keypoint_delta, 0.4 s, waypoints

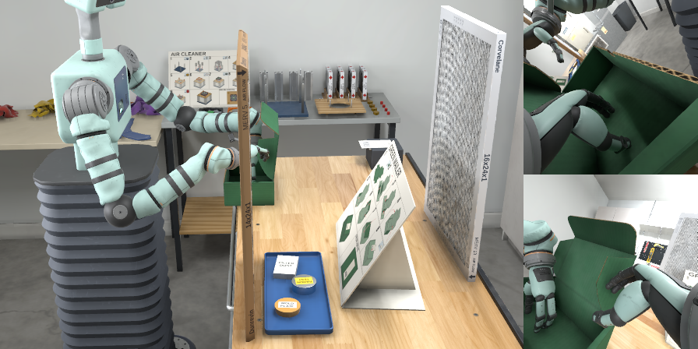R -34 730 1834, 27 72 64, 83 -51 23, 43, tips 12 11 104, 18 65 106, 3 68 105. L -48 855 1982, 7 100 -1, 2 1 100, 49, tips 14 -9 105, 17 -70 106, 3 -70 105. Base. Camera 1821, -1 39 92, 100 2 0

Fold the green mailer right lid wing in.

R443475463495502499502498501t500500500i501503500m500500500 L500510500501500507500501497t497502500i501496500m500499500 B500500500
